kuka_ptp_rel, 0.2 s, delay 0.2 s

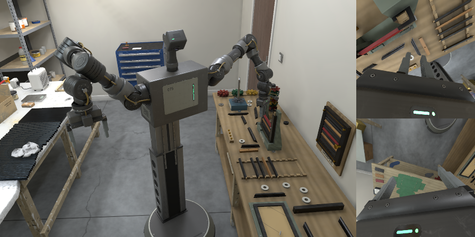R joints -5 140 7 97 -81 49 107, 378 -537 1450, 0 0 -100, 0 100 0, 110. L joints 44 118 -98 113 -32 4 -76, 122 651 1059, 9 -4 -100, 32 -94 7, 26. Torso joints 938. Base. Camera 1284 -655 2001, -76 42 -49, 50 86 -5

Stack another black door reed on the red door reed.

R: PTP_REL {A1 0.01, A2 -0.03, A3 -0.07, A4 -0.05, A5 0.00, A6 -0.01, A7 -0.08}
L: PTP_REL {A1 -0.05, A2 -1.85, A3 2.56, A4 3.11, A5 -2.87, A6 -3.95, A7 12.19}
